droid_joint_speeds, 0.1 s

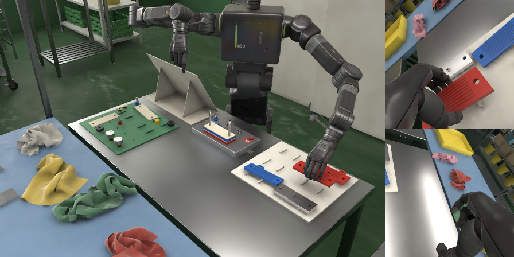R joints 114 69 -91 127 82 -77 51, 400 -239 387, 0 1 -100, 99 17 0, 42, tips 15 8 118, 15 85 119, 7 43 74, -10 40 66, -22 39 59. L joints 55 42 -57 60 83 -50 -32, 597 312 84, 0 0 -100, -81 59 0, 50, tips 15 -15 124, 21 -79 125, 4 -79 125, -12 -79 122, -28 -75 109. Torso joints 381. Base. Camera 1779 129 968, -83 -20 -52, -23 97 -2

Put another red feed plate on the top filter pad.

[0.00, 0.01, 0.00, 0.01, 0.00, 0.00, 0.00, 0.56, 0.000, 0.000, 0.000, 0.000, 0.000, 0.000, 0.000, 0.000, 0.000, 0.000, 0.000, 0.000, 0.000, 0.000, 0.000, 0.10, 0.47, -0.32, 0.99, -0.14, 0.01, 0.82, 0.64, 0.000, 0.000, 0.000, 0.000, 0.000, 0.000, 0.000, 0.000, 0.000, 0.000, 0.000, 0.000, 0.000, 0.000, 0.000, 0.001, 0.000, 0.000, 0.00]
